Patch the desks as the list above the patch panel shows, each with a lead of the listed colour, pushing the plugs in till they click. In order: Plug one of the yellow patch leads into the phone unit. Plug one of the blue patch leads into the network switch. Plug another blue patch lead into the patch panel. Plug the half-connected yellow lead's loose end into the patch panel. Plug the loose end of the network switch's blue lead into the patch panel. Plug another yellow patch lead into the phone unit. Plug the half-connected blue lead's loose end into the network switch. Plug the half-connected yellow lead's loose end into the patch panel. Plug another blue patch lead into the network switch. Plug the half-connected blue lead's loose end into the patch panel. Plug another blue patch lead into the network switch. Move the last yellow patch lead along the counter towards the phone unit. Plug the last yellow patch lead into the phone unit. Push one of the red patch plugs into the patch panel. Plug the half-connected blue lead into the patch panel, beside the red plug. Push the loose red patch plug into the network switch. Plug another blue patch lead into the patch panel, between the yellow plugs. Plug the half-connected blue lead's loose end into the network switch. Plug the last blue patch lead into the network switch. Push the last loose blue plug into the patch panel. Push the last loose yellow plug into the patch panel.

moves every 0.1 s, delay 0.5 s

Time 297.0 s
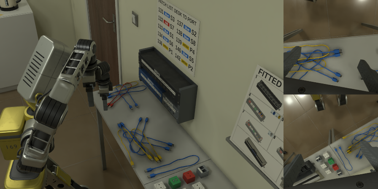C536 R451688511500600500488500599110e431655445 L451760597500600500488500599110e396716642

hold
B500500502
B500500507
B501500515
B502500522
B502500529
B502500536
L499500501 B503500543
R500500501 B504500550
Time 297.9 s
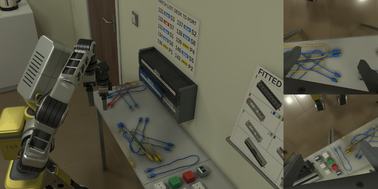C536 R451688512500600500487500599110e432655445 L450760598500600500487500599110e395716642

B504500555
B504500560
B504501565
B505501570
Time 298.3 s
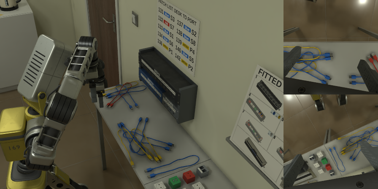C536 R451688518500600500478500597110e438655450 L443760604500600500478500597110e385716643

L499500500 B505500574
B505500578
B505500580
B506501582
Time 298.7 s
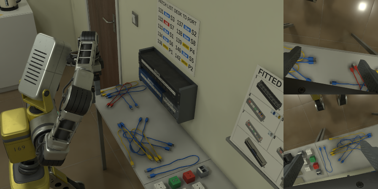C536 R451688531500600500461500592110e449655460 L427760614500600500461500592110e365716642

B506501583
B506500584
R499500500 B506500584
B506500584
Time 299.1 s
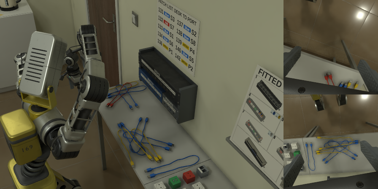C536 R447688547500600500441500581110e461655477 L405760622500600500441500581110e338716636

B505501583
B505501581
B505500578
B505500575
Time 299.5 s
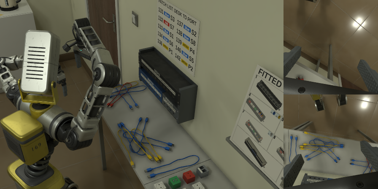C536 R438688563500600500423500564110e469655499 L379760625500600500423500564110e311716622

B505500571
B505500567
B505500562
R501500500 B504500557
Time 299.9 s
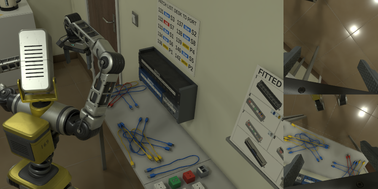C536 R426688576500600500410500543110e472655522 L353760622500600500410500543110e288716602

B503501551
B503501545
L500500501 B503500538
R501500500 L501500501 B502500531
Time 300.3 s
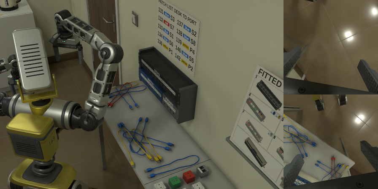C536 R414688584500600500403500523110e470655542 L333760614500600500403500523110e273716580

B501500524
B501500517
B501500510
L501500501 B503500504
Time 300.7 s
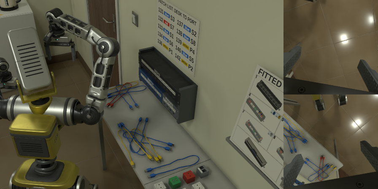C536 R404688589500600500400500508110e465655555 L319760606500600500400500508110e265716562

B512500500
B528500500
B543500500
B552500501
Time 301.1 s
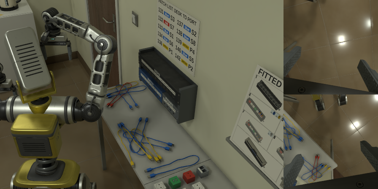C536 R400688590500600500400500502110e463655562 L314760602500600500400500502110e262716554

B556500501
B554500501
B546500500
B533500500
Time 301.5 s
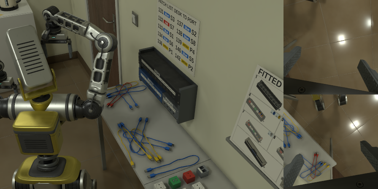C536 R399688597500600501400500501110e462655568 L314760610500600500400500501110e262716559

B516500500
B504500498
B499500491
B500500482
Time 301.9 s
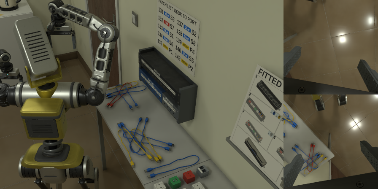C536 R400688622500600500400500501110e463655591 L314760634500600500400500501110e263716582

B502500472
R501500501 B504500464
R501500500 B505500456
L501500501 B505500448
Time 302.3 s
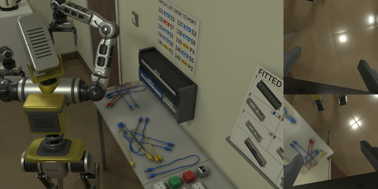C536 R400688628500600500400500502110e463655600 L315760640500600500400500502110e263716591

B506499441
B506499435
R501500500 B507500430
B507500425
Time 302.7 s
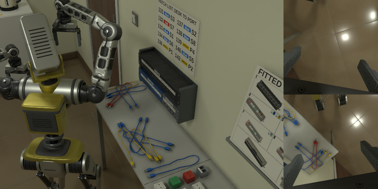C536 R408688628500600500401500513110e467655593 L324760649500600500401500512110e267716606

B507499422
B507499420
B508500419
L500500500 B508500418
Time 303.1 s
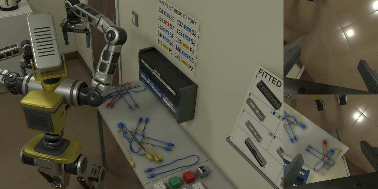C536 R419688626500600500404500529110e471655584 L341760661500600500404500529110e275716625

B507499419
B507499421
B507499424
B507500427
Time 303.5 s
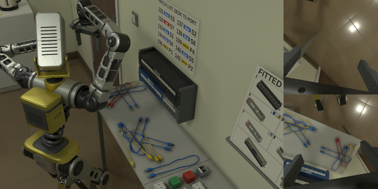C536 R435688620500600500414500550110e476655567 L367760673500600500414500550110e294716653

B506500432
B505500438
B505500445
B505500452
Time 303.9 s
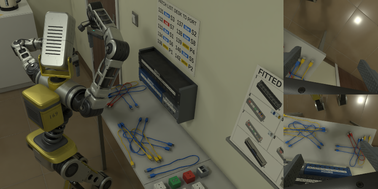C536 R449688611500600500428500570110e476655550 L395760678500600500428500570110e321716676

B504500460
L499500500 B503500468
R499500500 B502500477
B501500486
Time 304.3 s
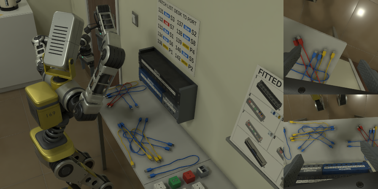C536 R458688601500600500444500583110e472655535 L419760678500600500444500583110e347716691

L499500501
hold
hold
hold
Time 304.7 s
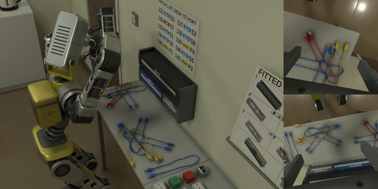C536 R463688594500600500453500588110e469655526 L432760675500600500453500588110e364716697

R501500500500500501500 L501500500
R504501501502501504500 L504499502499503500500
R508502502505503509491 L509498504499507499500
R515503503509505516500 L516497506498512498500
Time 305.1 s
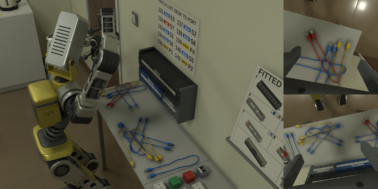C536 R463688594500600500455500589110e468655525 L434760675500600500455500589110e366716698

R521505504512507522491 L521496509497516498500
R526506505514509527500e533527480 L525496511496519497500
R529507506517510530491e533532477 L526496512495521496500
R530507507518512530500e531536474 L526496513495521495500
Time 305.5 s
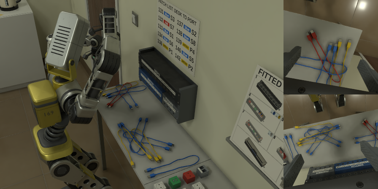C536 R464688594496600502456496590107e469656525 L435760676500600499458501591110e367716698

R531507507519513529491e528539474 L526498513495521495500
R531505507519515528500e522539473 L524500513494521494500
R531504507519516527491e517538473 L522502513494521493500
R531501507519518526500e512536474 L519503514494520493500
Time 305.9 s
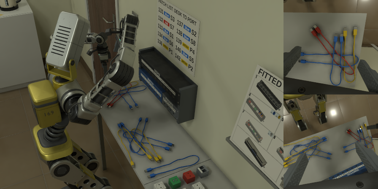C536 R473690596464590522473467590083e481664518 L444758680503600494482507598110e372715699

R532498507518520525490 L516505514494519492500
R532495507516521524500 L512507515494519491500
R531493507514522524491 L508508515495519490500
R530491507513523525500 L504509515496518489500
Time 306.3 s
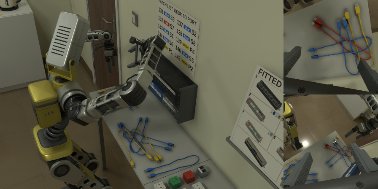C536 R489693599438552558517437575065e494685504 L456758686508598482518517597110e380714700

R530489506511523525491 L499510515496518488500
R528488505508522525500 L494510514497519488500
R526490506506521526491e495508488 L490510514498519488500
R522492506504520527500e495504490 L486509512499519488500
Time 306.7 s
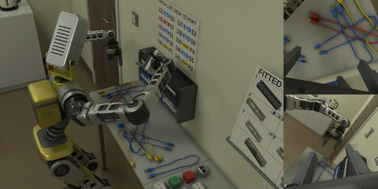C536 R501692602445517582556435551046e497695496 L461760692512595471543521588110e383716700

R519495506502519528500 L484508510499518489500
R514499506500518529500 L484507508499516490500
R511505506498517530500 L485506506499514491500
R507510505496515530500 L489504504499510494500
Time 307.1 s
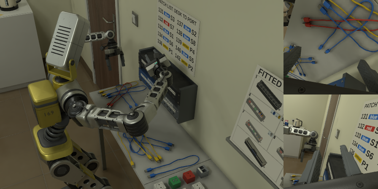C536 R514687605479486597592462514028e495705488 L460765699520590460572514568110e380720700

R503515505495515530500 L493502502500506497500
R499521504494515530500
R496527502493515529500 L499500500500501499500
R494532499491516529500
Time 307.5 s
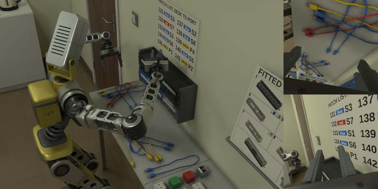C536 R520686608509484598600499491028e494706486 L454767702522586454586504550110e375721700

R493536496490517528500
R492540492489518527500
R492543488489519526500 L500500500
R493544484488522524500
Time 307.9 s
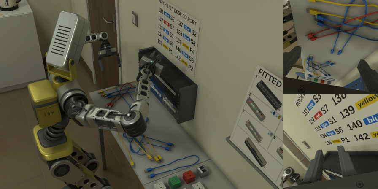C536 R521693609534501594586541468028e493702486 L451768703523585452590500543110e373722699

R495545480487524522500
R496545475487525520500
R498546471487527518500
R500546468486528516500
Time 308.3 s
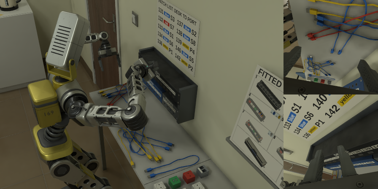C536 R518710607550532580552563443028e494698490 L451768703523585452590500543110e372722699

R502545466486529514500e506495522
R504546465486530511500e507498523
R505547464485530509500e509503524
R506549464484529508500e511510524
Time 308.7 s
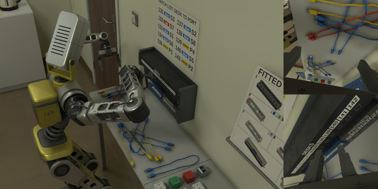C536 R516729597559562552506560421028e496694497 L451768703523585452590500543110e372722699

R506551463484527506500e511515523
R506554462484525505500e511521521
R505556462484523504500e511526520
R503557461484520502500e510530518
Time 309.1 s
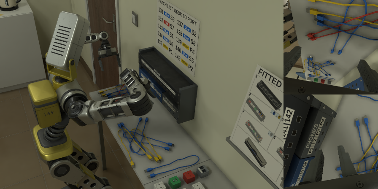C536 R517749583559580511460540418028e499693506 L451768703523585452590500543110e372722699

R501556461485517501500e508531516
R500550465487513501500e506530510
R499540471490509501500
R498528479493506501500
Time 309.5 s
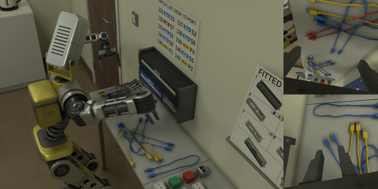C536 R519772566547583469427517434028e504699516 L451768703523585452590500543110e372722699

R498517487496503501500
R499508494498501500500
R500503498
hold
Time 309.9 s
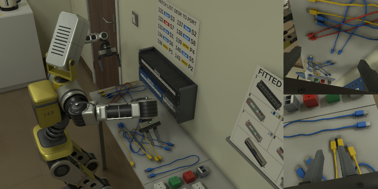C536 R520797549534573441412502452028e508715523 L451768703523585452590500543110e372722699

hold
R498501502505499503482
R496503503511499506500
R494505504516499509500e496501465
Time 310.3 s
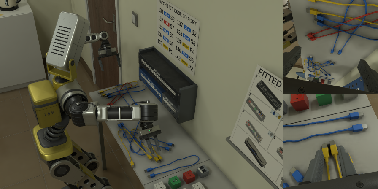C536 R519801546532571437411500455028e508718524 L451768703523585452590500543110e372722699

R494507505518498510500e494505461
R496509503514498507500e494506470
R498511501509499504500
R499511500
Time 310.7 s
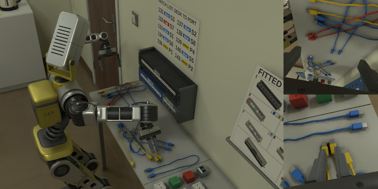C536 R519802546531575441411500454010e508718522 L451768703523585452590500543110e372722699

R500508500
R500505499
R501502500500500500530
hold
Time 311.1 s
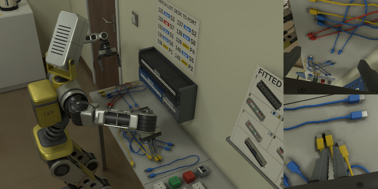C536 R517805547522589459412500452010e506719509 L451768703523585452590500543110e372722699

R500500500
hold
hold
hold
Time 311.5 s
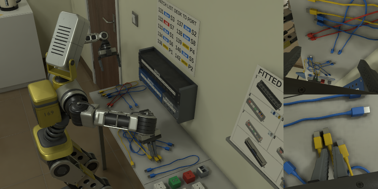C536 R517808547521590461412500452015e506721507 L451768703523585452590500543110e372722699

R500499500500500500496
R502500497
R503500494500500500490
R504500492
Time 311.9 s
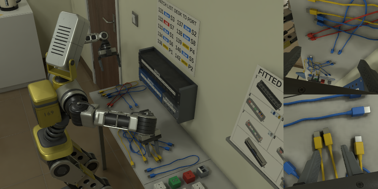C536 R517808547521590461412500452040e505721507 L451768703523585452590500543110e372722699

R505500492500500500494
R505500492
R504500493
hold
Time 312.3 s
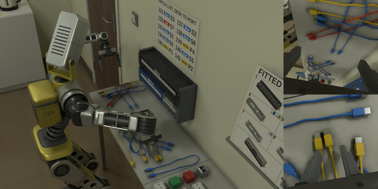C536 R517808547521590461412500452030e505721507 L451768703523585452590500543110e372722699

R500501499500500500476
hold
R500500500
hold
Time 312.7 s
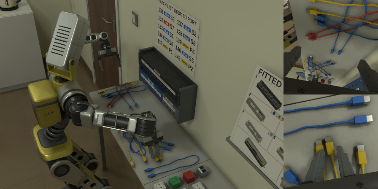C536 R519808543521590461412500452024e504721503 L451768703523585452590500543110e372722699

hold
hold
R500500500500500500526
hold
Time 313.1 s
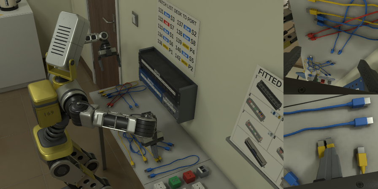C536 R520808543521590461412500452000e504721503 L451768703523585452590500543110e372722699

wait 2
R500497500500500500518
R500492501
R499487502
R498483503
R498482504
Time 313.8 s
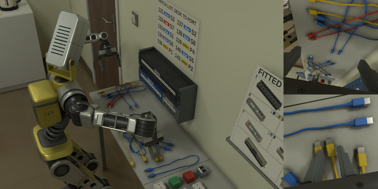C536 R520808543521590461412500452026e504721503 L451768703523585452590500543110e372722699

R498484504
R499489502
hold
R500499500
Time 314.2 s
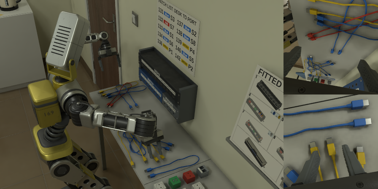C536 R519805543521590461412500452044e504720502 L451768703523585452590500543110e372722699

hold
hold
R500503501494499498482
R500507500488498496500e509501529
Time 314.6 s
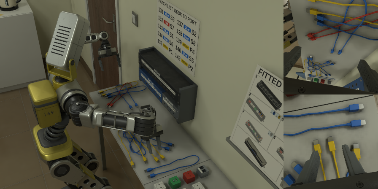C536 R519798544521590461412500452044e504717501 L451768703523585452590500543110e372722699

R500513499485498495500
R502517497487498496500
R503520495492498498500
R503520494496499499500
R502516496
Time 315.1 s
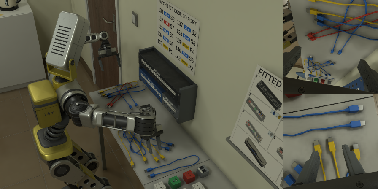C536 R519798544522588458413499451035e504717503 L451768703523585452590500543110e372722699

R501510498e499510498
R500505499
R500502499
hold
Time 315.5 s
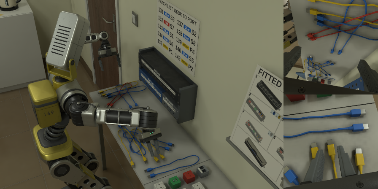C536 R519805543528578444414495449026e507721515 L451768703523585452590500543110e372722699

R500499500501500500474
hold
R500500500
hold
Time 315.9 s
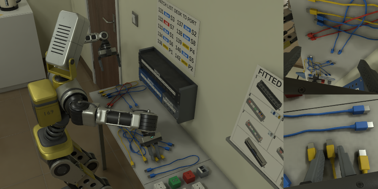C536 R520810542529577443414494449026e507725515 L451768703523585452590500543110e372721699

hold
hold
R499494501
R499486503499499500500
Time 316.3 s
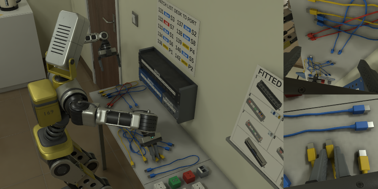C536 R520810542529578444414495449014e507725515 L451768703523585452590500543110e372721699

R500478506500496500500
R500472510500491499500
R500467516500485499500
R501464521500480499500
R501463523500476500500
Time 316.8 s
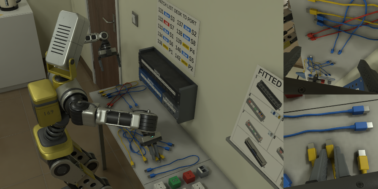C536 R520809542529578444414495449014e507724515 L451768703523585452590500543110e372721699

R499463524500473500500e497474498
R498462525501472499500e495473496
R496462524501472499500e494476491
R495462523501472500500e492478486
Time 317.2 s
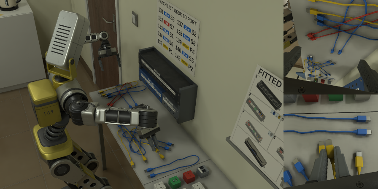C536 R520796548539577450424496435014e507718514 L451768703523585452590500543110e372721699

R496464523501472500500e490478486
R501469524501472500500
R508475525501472500500
R517483525501472500500
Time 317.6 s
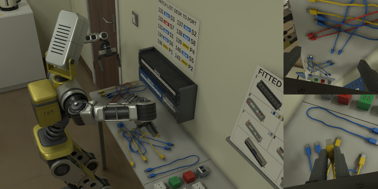C536 R519779558556577470456497410014e506707513 L451768703523585452590500543110e372721699

R525491526501473500500
R528500523501476500500
R528508520501481500500
R523514514501487500500
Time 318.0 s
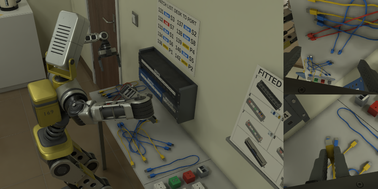C536 R518765569563577496496498400014e502698506 L451768703523585452590500543110e372721699

R517516510501493500500
R511515506501497500500
R507512503500499500500e503502506
R503508501
